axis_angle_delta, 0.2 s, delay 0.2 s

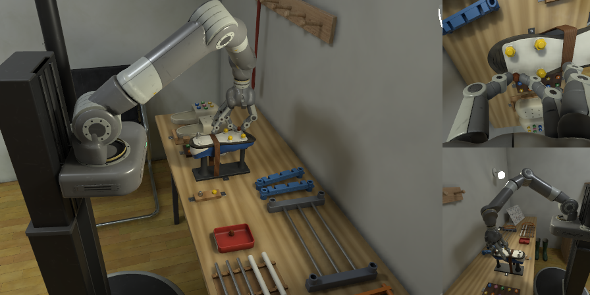R 497 396 192, -1 0 -100, -100 4 1, 10, tips 0 -18 175, 30 99 175, 0 15 177, -30 97 175. Base. Camera 305 -910 937, 8 84 -54, 100 -8 2

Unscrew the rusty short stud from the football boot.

position: 0.0 -0.1 0.1; rotation: 0.02 -0.09 -1.00 4.9; gripper: 1.6; thumb: 0.0 -0.4 0.0; index: 0.0 0.0 0.0; middle: 0.0 0.4 0.1; ring: 0.0 0.1 -0.1
base: 0.0 0.0 0.0
